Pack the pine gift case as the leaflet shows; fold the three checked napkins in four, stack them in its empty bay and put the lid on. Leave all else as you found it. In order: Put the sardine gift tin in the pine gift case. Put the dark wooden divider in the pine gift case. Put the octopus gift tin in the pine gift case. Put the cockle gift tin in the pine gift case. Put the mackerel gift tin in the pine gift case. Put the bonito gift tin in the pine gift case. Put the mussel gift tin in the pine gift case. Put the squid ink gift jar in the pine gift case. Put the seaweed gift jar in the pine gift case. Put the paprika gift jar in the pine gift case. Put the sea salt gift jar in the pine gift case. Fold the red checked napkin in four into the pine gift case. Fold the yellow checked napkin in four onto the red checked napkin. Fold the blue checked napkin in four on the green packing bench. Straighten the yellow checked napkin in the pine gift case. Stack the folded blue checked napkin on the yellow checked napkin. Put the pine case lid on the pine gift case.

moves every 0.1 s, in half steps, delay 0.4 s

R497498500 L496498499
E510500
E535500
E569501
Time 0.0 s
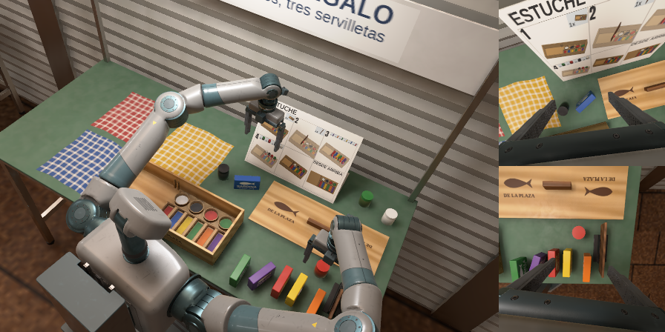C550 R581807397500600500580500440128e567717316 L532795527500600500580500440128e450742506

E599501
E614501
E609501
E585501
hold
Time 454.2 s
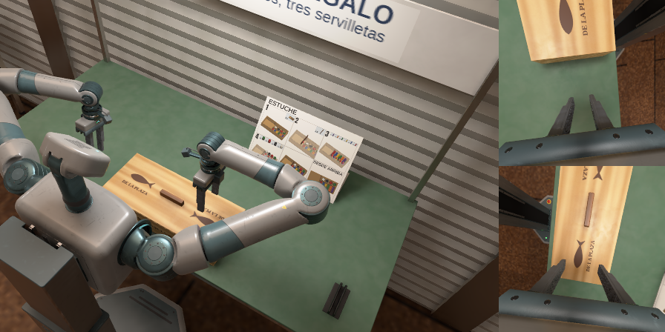C550 R487800456497600494549507587079e557733409 L371819522492599485452483414037e293741526

R604480441496500500500
R594482447496500500500
R580484455496500500500
R560488467496500500500
R541492478
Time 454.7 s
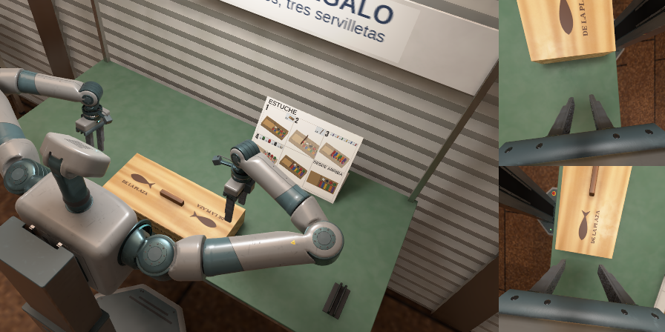C550 R510796444494599491549511587079e563739382 L372819522492599485452483414037e293741526

R522494487
hold
hold
hold
hold
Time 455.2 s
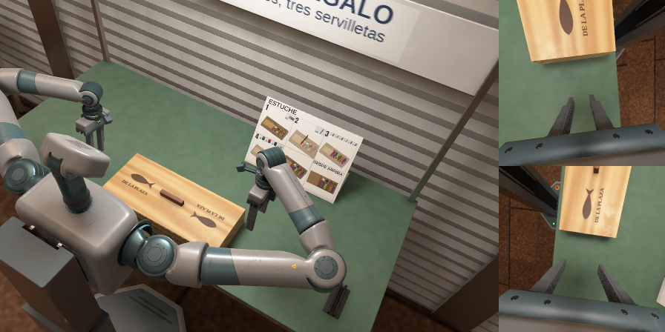C550 R526794436493599488548514586079e563743367 L372819522492599485452483414037e293741526

hold
hold
R497500499
hold
hold
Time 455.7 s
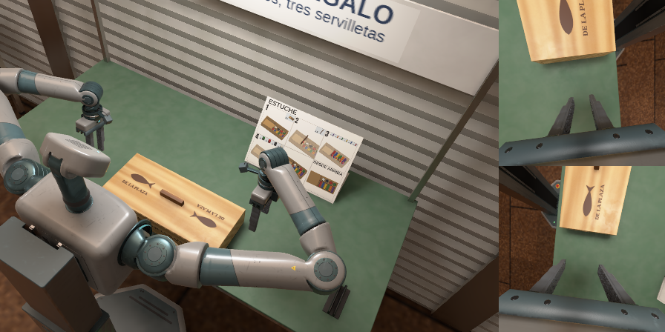C550 R527793435494599488548514586079e563744366 L372819522492598485452483414037e293741526

R497498499
hold
hold
hold
hold
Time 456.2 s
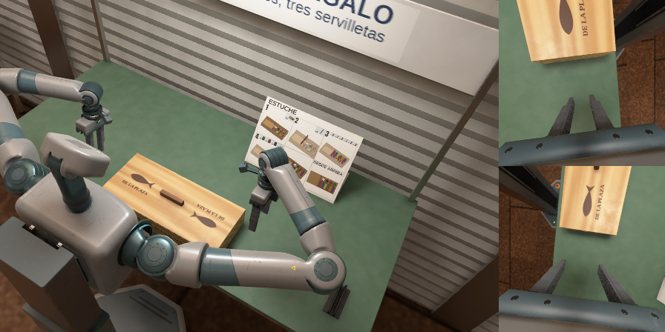C550 R527793435494599488548514586079e563744366 L372819522492598485452483414037e293741526

done
